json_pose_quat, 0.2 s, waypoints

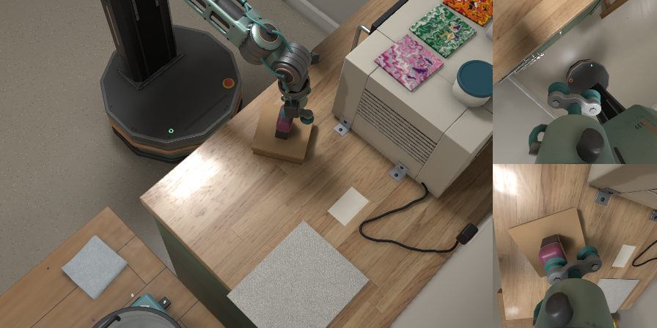R 736 -137 109, 20 3 -98, 85 48 19, 40. L 461 30 229, -1 -15 -99, -76 -64 11, 40. Camera 1142 -722 1309, -31 31 -90, 71 71 0
{"right": {"position": [0.736, -0.137, 0.109], "rotation": [0.079, 0.504, 0.858, 0.062], "gripper": 0.040}, "left": {"position": [0.461, 0.030, 0.229], "rotation": [0.071, 0.904, -0.420, 0.027], "gripper": 0.040}}

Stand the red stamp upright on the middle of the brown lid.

{"right": {"position": [0.733, -0.140, 0.117], "rotation": [0.081, 0.504, 0.857, 0.067]}, "left": {"position": [0.461, 0.029, 0.230]}}
